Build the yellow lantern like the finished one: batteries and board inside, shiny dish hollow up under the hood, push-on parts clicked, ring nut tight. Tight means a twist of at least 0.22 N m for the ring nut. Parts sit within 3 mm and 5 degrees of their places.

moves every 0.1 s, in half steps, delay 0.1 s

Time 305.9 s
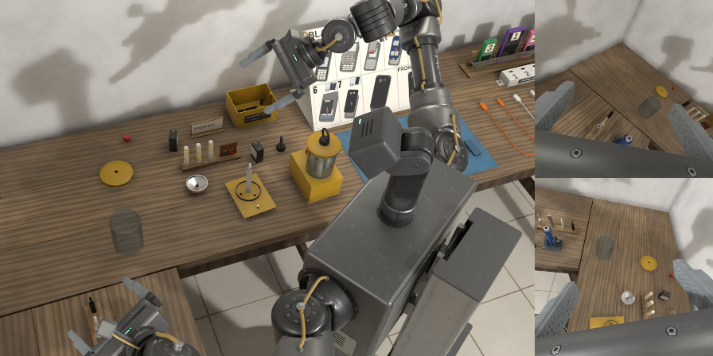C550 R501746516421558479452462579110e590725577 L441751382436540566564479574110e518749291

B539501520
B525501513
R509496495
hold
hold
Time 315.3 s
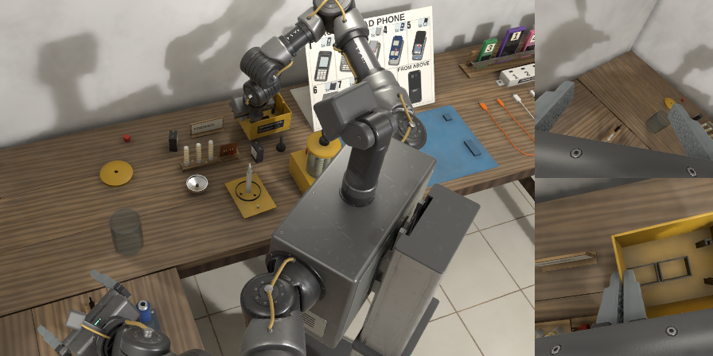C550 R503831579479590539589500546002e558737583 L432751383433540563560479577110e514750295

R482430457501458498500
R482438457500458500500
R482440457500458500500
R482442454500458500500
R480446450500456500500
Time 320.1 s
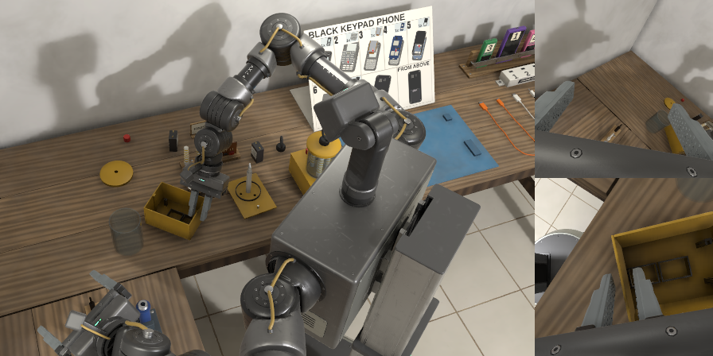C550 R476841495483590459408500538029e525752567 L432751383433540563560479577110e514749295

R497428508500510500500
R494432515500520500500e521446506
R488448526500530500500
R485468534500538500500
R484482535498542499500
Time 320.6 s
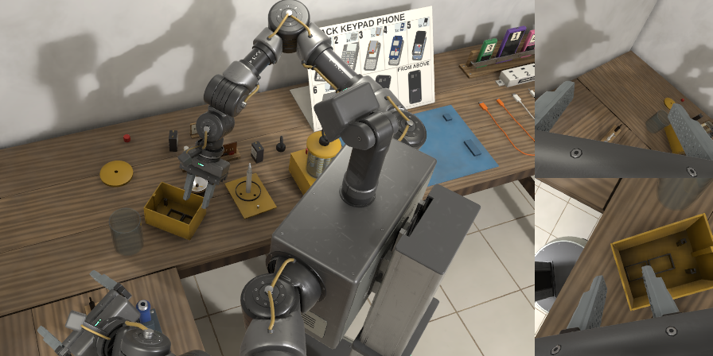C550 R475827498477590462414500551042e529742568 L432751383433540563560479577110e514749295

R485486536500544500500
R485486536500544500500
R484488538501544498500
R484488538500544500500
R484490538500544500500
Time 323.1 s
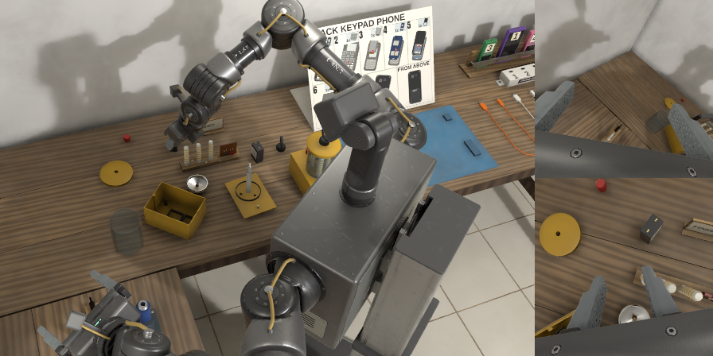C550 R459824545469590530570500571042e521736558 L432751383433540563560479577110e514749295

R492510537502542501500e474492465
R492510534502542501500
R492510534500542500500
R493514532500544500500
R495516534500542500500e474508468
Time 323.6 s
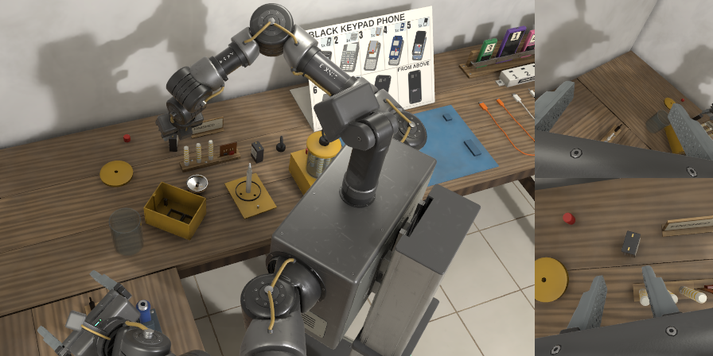C550 R457826553482590540591500542042e515738552 L432751383433540563560479577110e514749295

R493518532500542500500e472510464
R493514532500542500500e472516467
R494516528500540500500
R496514522500532500500
R498512519500524500500e484512478
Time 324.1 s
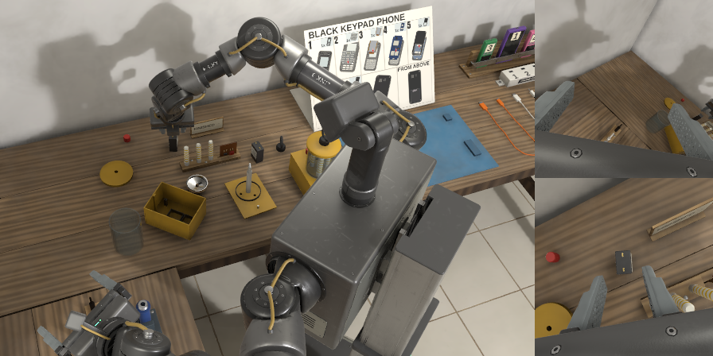C550 R455830560497590543600500509042e509742545 L432751383433540563560479577110e514749295

Re491502486
R499498504502504501500
R501498498
hold
hold
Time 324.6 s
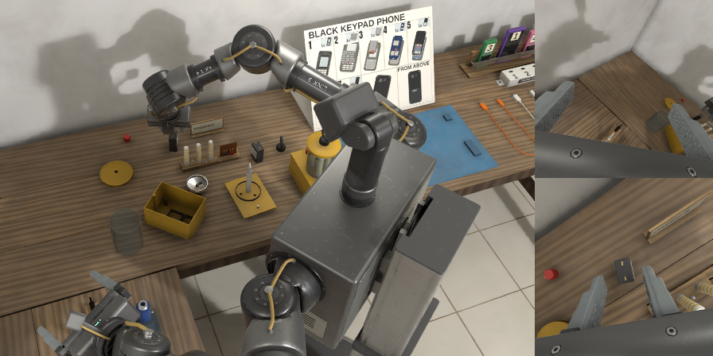C550 R455831562500590544600500501042e508743543 L432751383433540563560479577110e514749295

R498518506
R496534509
R497546510
R499542512
R500538510
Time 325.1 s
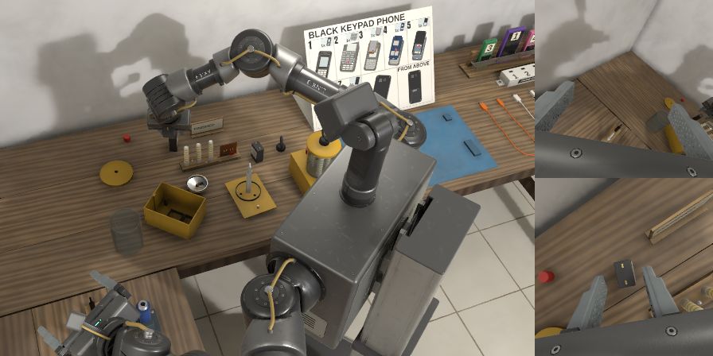C550 R454837564500590544600500501042e507748543 L432751383433540563560479577110e514749295

R501532508
hold
R502508501
hold
hold
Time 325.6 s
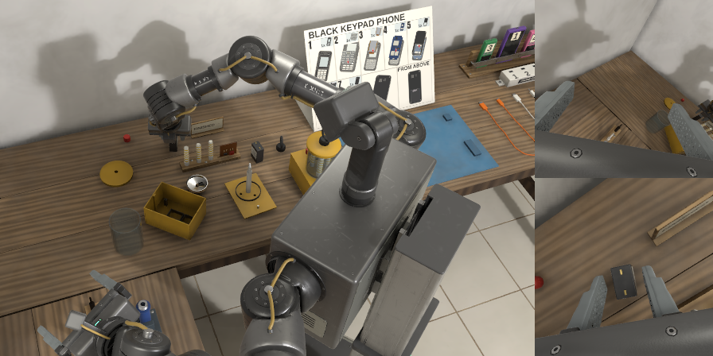C550 R455843565500590544600500501042e507751544 L432751383433540563560479577110e514749295

hold
R500500500501500498471
hold
hold
hold
hold
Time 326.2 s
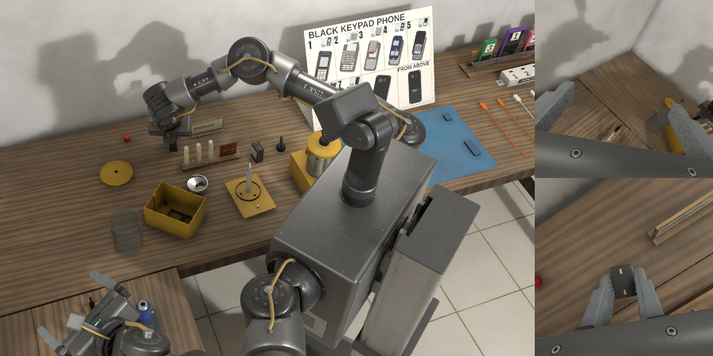C550 R455843565500590544600499501021e507751543 L432751383433540563560479577110e514749295

hold
R500484500
R500458497500498500500
R500432487499490502504
R502418474500476500500
R503418460500466500500
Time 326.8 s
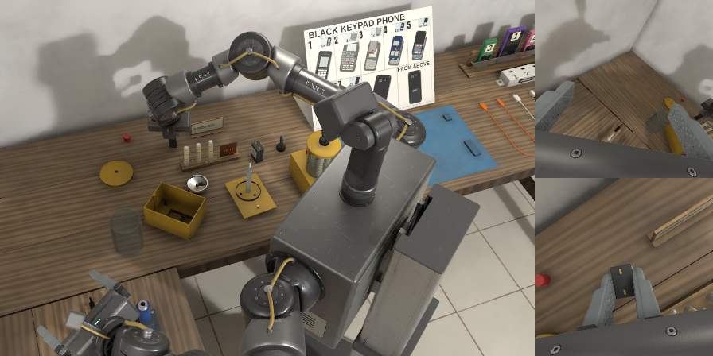C550 R455835564498590544600500505021e509743545 L431751383433540563560479577110e514749295

R503430450500460500500
R506448439498458499500e525438504
R506464432498458499500
R508480423498458499500
R508492416500458500500
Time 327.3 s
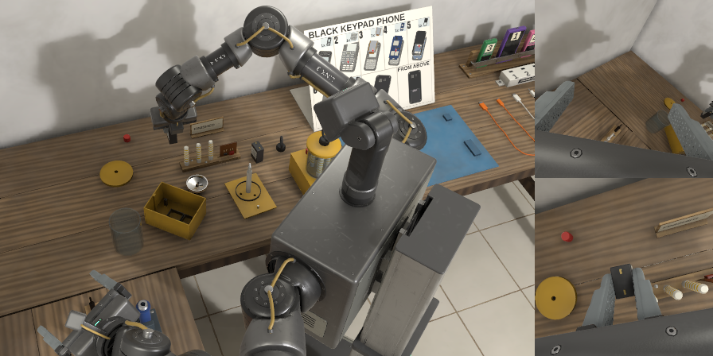C550 R456821550484590541593499538021e515729546 L432751383433540563560479577110e514749295

R509498412500458500500
R508500409500458500500
R509498412498458499500
R509500412498458499500
R509500412498458499500
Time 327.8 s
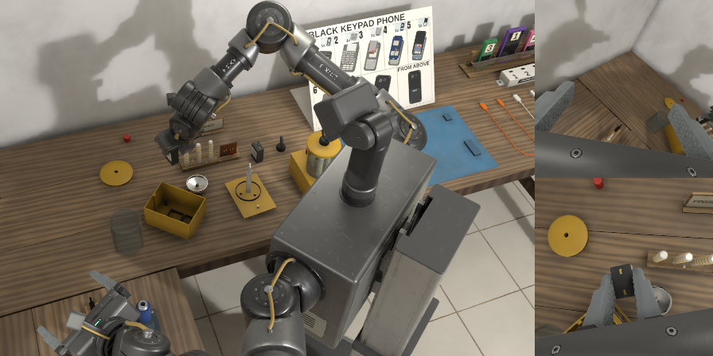C550 R458820529471590533574499567021e514726542 L432751383433540563560479577110e514749295

R508500409500458500500e492488474
R510498410500458500500e492486471
R511498411499460502500e490490473
R509506424499466502500e490496477
R508518446500474500500e486512485
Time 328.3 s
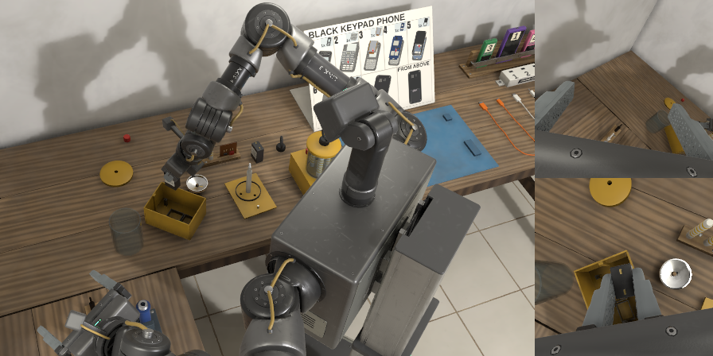C550 R460820507461590521547500588021e512724536 L432751383433540563560479577110e514749295

R503522470498484499500e489516492
R502514487
hold
hold
hold
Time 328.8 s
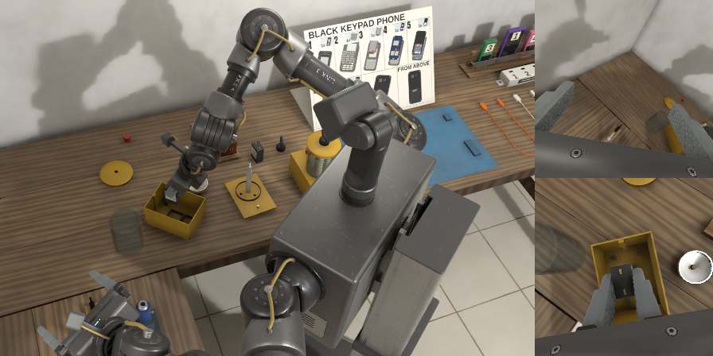C550 R460823502460590516538500592021e510726535 L432751383433540563560479577110e514749295

R502516501502500501500
R502534501503500502500
R503550502
R502552501
R503548500
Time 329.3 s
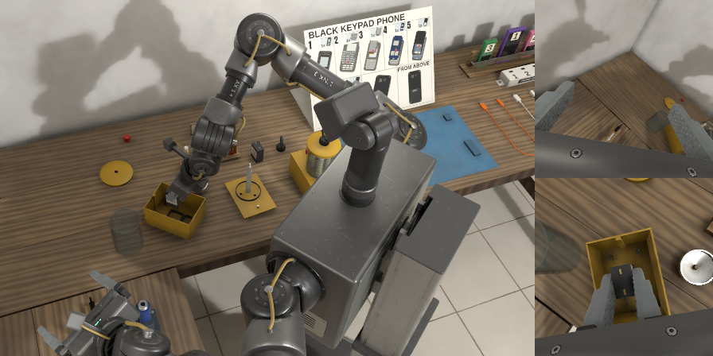C550 R461830502459590518538499592021e507732535 L432751383433540563560479577110e514749295

R501536498
R500524500
R500520500
R502516501
R502514501
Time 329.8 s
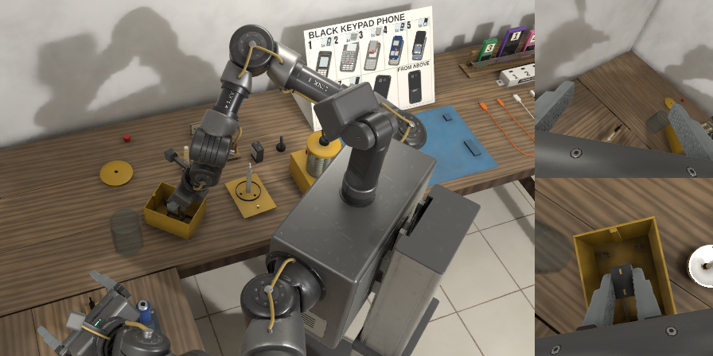C550 R461838502459589518538499592021e505738534 L432751383433540563560479577110e514749295

R500508500
hold
hold
hold
R502502501
R502508501
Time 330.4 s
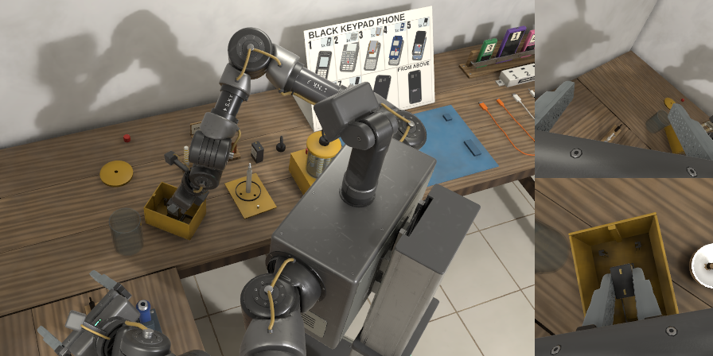C550 R461839502459589518538499592021e505739534 L432751383433540563560479577110e514749295

R502510501
R500510500
hold
hold
hold
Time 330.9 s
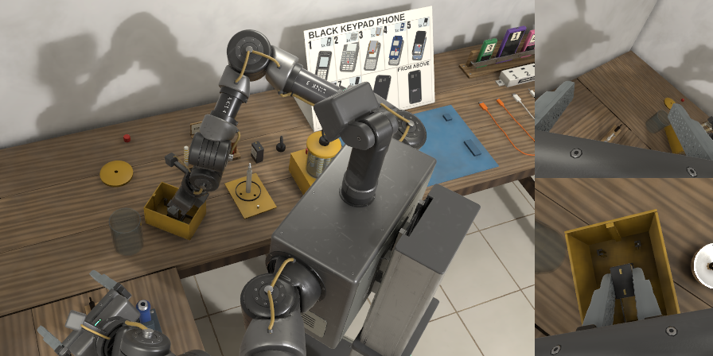C550 R461841502459589518538499592021e505740534 L432751383433540563560479577110e514749295

R500500500500500500515
hold
hold
hold
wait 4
R502476501500500500506
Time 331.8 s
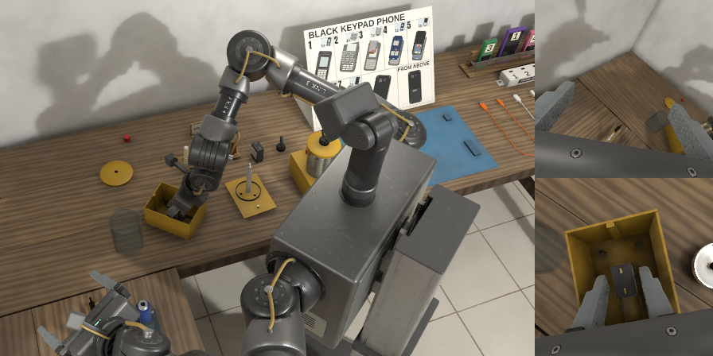C550 R461841502459589518538499592036e505740534 L432751383433540563560479577110e514749295

R502450501e512456497
R508428509500504500500
R518430519498508499500
R544454545498516496500
R567482570496524492500
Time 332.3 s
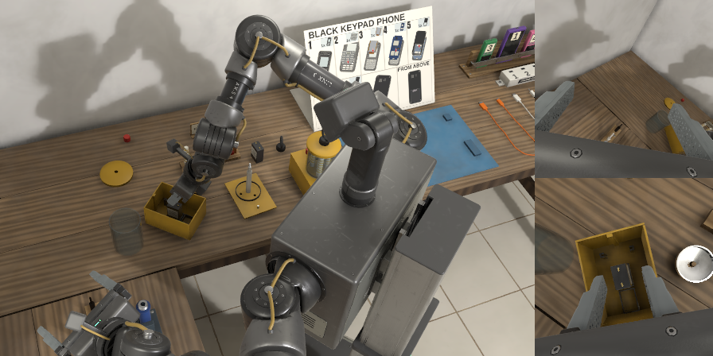C550 R464828505460590519543500590042e510729537 L432751382433540563560479577110e514749295

R584502585494530491500e544486565
R587508588494530491500e548490569
R588508586494530491500e553492570
R587506585493530490500e560496573
R585506586493532490500e566498575
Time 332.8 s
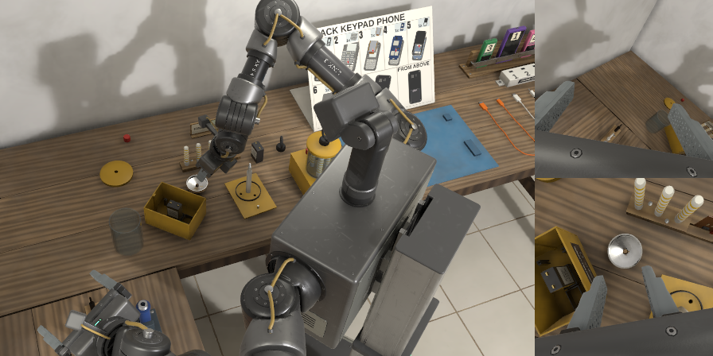C550 R485829526472593523564500577042e522727554 L432751383433540563560479577110e514749295

R585506586493530490500e574500575
R587506585493530492500e579504574
R586506585493530492500e588504573
R586506582492530494500e594508568
R580506577492528494500
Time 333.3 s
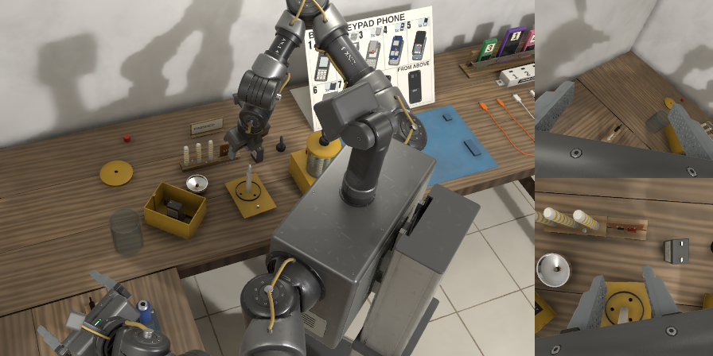C550 R505831546484596522581500559042e542728572 L432751383433540563560479577110e514750295

R565504564492524494500
R546504545495518496500
R525502524
R508500509
hold
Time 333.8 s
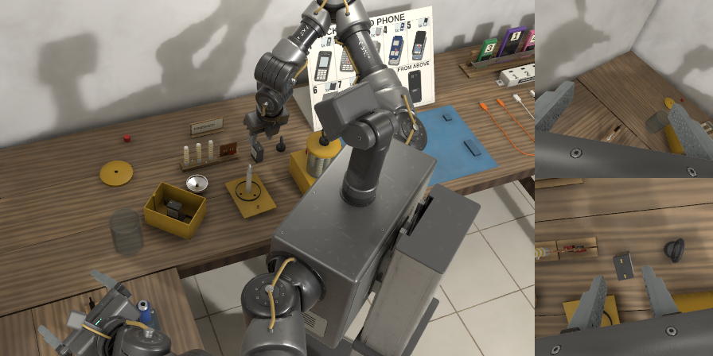C550 R516832556489597520588500548042e556730580 L432751383433540563560479577110e514749295

hold
R500500500498500499500
hold
hold
hold
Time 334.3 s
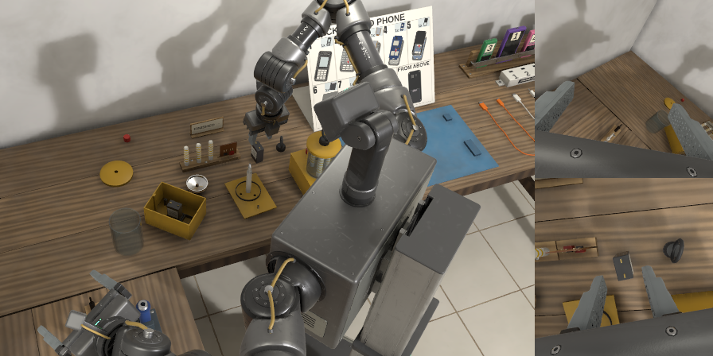C550 R515831556490598519588500548042e556730580 L432751383433540563560479577110e514749295

R498516503502500501500e494522505
R495534504e489544512
R495546506e488552513
R495544506e490544510
R498538506
R500532503
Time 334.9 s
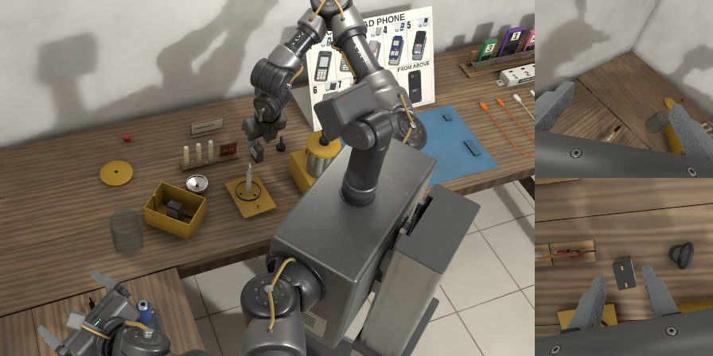C550 R514840557489597520588500548042e554739582 L432751383433540563560479577110e514749295

R499518502
R500508500
hold
hold
R500500500500500500472
hold
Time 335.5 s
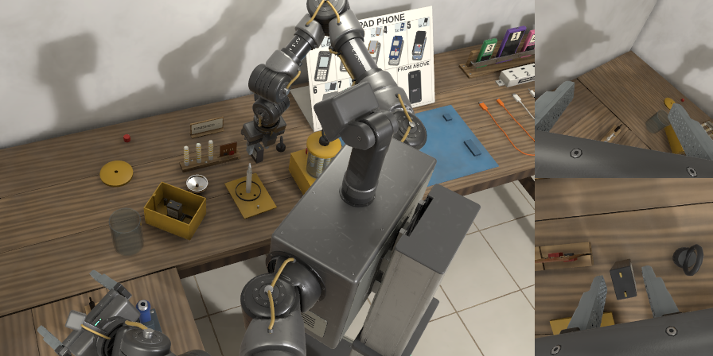C550 R514843557489597520588500548042e553742583 L432751383433540563560479577110e514749295

R500500500
hold
hold
hold
R500494500
R498472496500498500500
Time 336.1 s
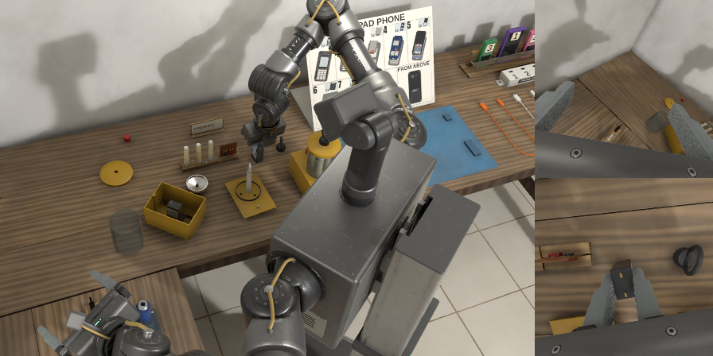C550 R514843557489597520588500548021e553741583 L432751383433540563560479577110e514749295

R493446490500496500504
R474430465500488500500
R454430438500480500500
R436440415500472500500e430440440
R431452406501468498500e420452433
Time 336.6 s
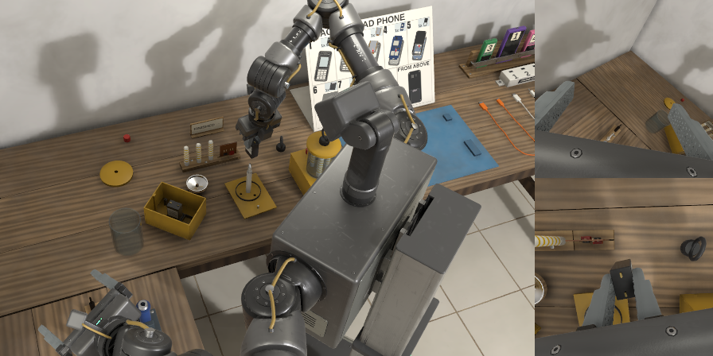C550 R507829547487597519581500558021e547730576 L432751383433540563560479577110e514749295

R427466400500466500500e417466430
R428478399500466500500e419480432
R425486399499468502500e421488428
R425488399500468500500e425492424
R425488396500468500500e430494423
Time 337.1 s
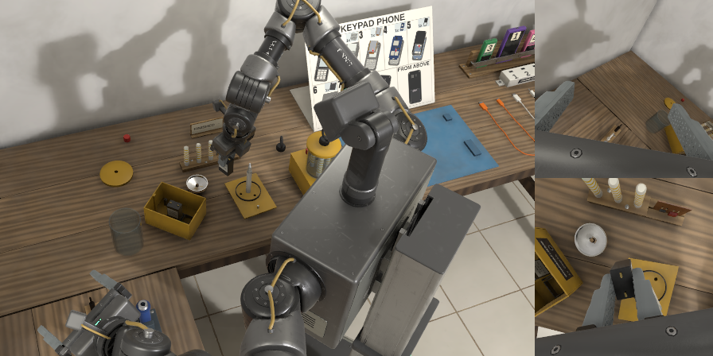C550 R489823523483597515562499578021e527725558 L432751383433540563560479577110e514749295

R427488398500468500500e436496422
R428488399499468502500e443498422
R431490406499470502500e450500427
R447504428499478502500e460508443
R466516452499486502500
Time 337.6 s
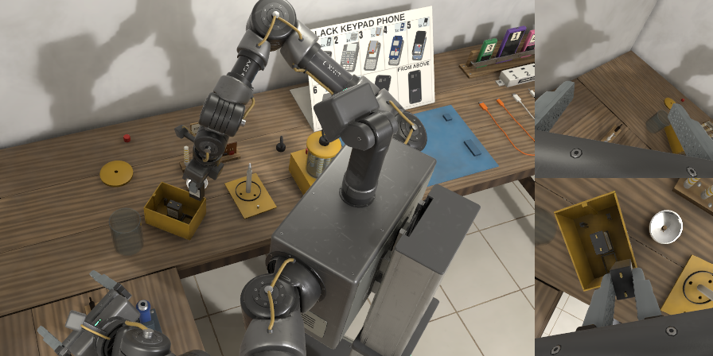C550 R473821501480597510541499591021e514724540 L432751383433540563560479577110e514749295

R484516478500492500500
hold
hold
hold
hold
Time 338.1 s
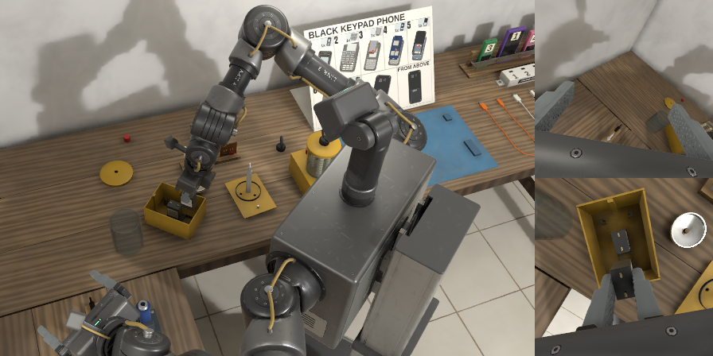C550 R471824498479597509538499592021e512726538 L432751383433540563560479577110e514749295

R502516501
R502536501499500502500
R503552500
R502556501
R502548501
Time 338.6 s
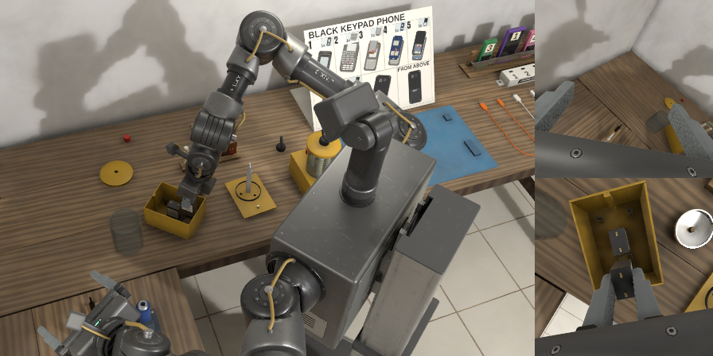C550 R471832498479597509538500592021e509733538 L432751383433540563560479577110e514750295

R500538500
R501524498
R501518498
R502516501
R500514500
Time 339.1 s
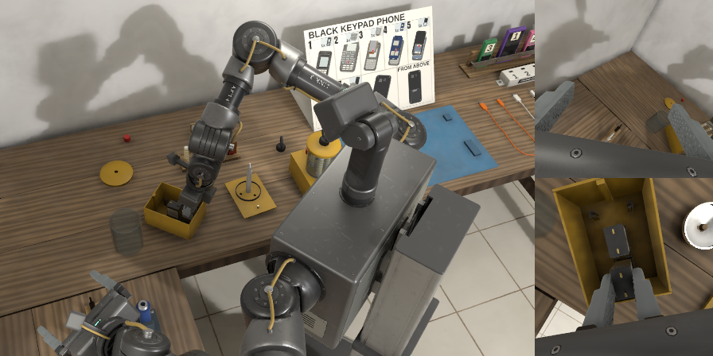C550 R471839498479597509538500592021e507738538 L432751383433540563560479577110e514749295

R500508500
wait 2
R500504500
R498502499
R500502497
R502502497
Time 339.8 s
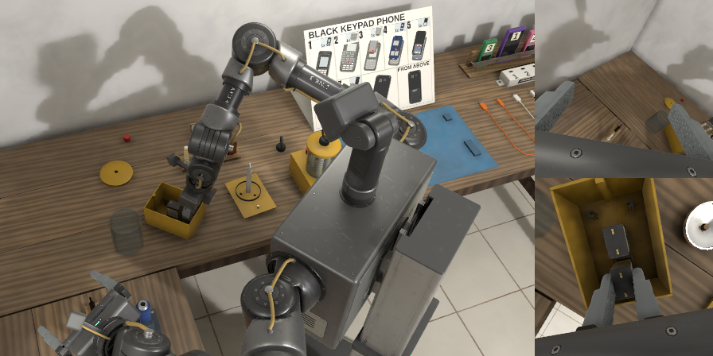C550 R471839498479597509538500592021e507739538 L432751383433540563560479577110e514750295

R504502501
hold
R504502505
R500502507
R498502506
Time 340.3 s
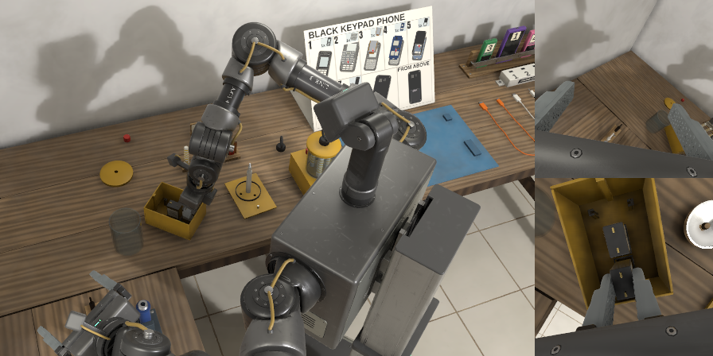C550 R471839498479597508538500592021e507739539 L432751383433540563560479577110e514750295

R495502504
R497502498
R496502495
R502502494
R504500498
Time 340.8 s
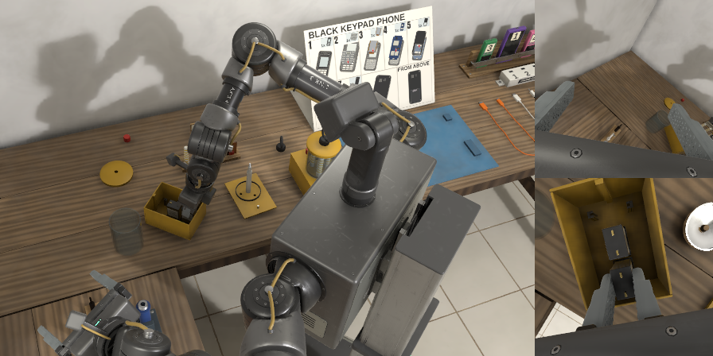C550 R470839497479597509538500592021e507739538 L432751383433540563560479577110e514750295

R504500501
R502502504
hold
hold
hold
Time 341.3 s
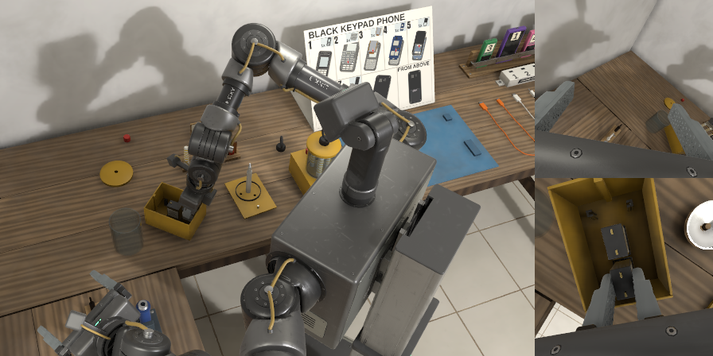C550 R471840498479597509538500592021e507739538 L432751383433540563560479577110e514749295

hold
R500504500
R500508500
R500510500
R500510500
hold
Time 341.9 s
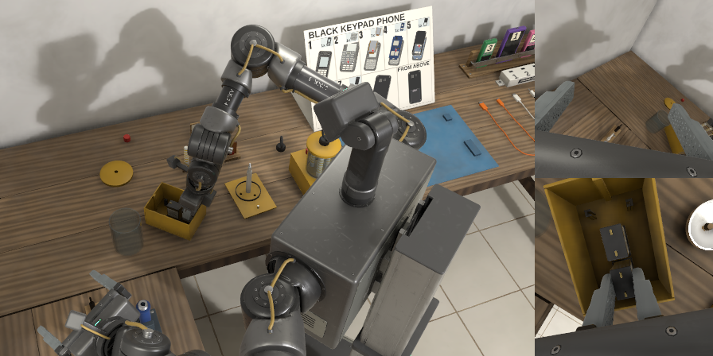C550 R471842498479597509538500592021e506741538 L432751383433540563560479577110e514750295

hold
hold
R500500500500502500515
hold
hold
hold
